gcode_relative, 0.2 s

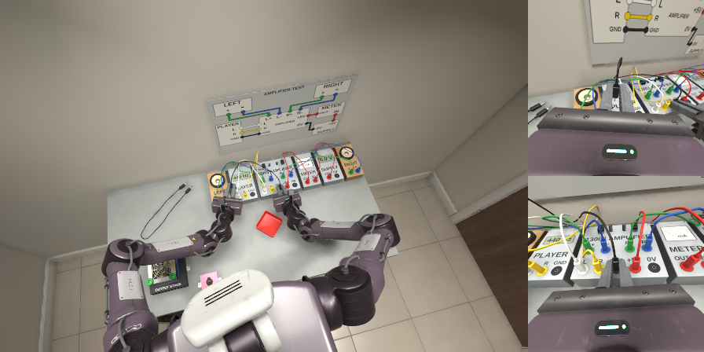R 572 -258 863, 89 0 -46, 0 -100 0, 11. L 590 -50 965, 89 -36 -29, -38 -93 0, 11. Base. Camera 69 -29 2067, 43 -13 -89, -28 -96 0

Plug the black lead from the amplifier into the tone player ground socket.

T1 G91 G1 X0.0 Y0.0 Z0.0 A0.0 B0.0 C0.0 S26.8
T2 G91 G1 X0.0 Y0.0 Z0.0 A0.0 B0.0 C0.0 S0.0
